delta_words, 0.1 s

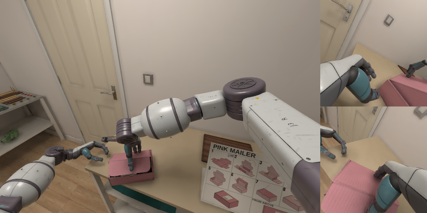R -141 602 448, 5 96 -26, 5 26 96, 115, tips 19 -9 153, 30 125 153, 6 128 152. L -360 684 532, 88 42 -22, -23 -1 -97, 37, tips 21 -29 153, 30 -87 154, 6 -86 154. Base. Camera 1542, 0 52 85, 100 0 0

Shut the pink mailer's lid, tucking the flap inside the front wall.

R down 3 tipleft 1 close 7t503501501i500492501m499491503 L right 0 tipaway 0 close 1t500500500i500500500m500500500 B500500500
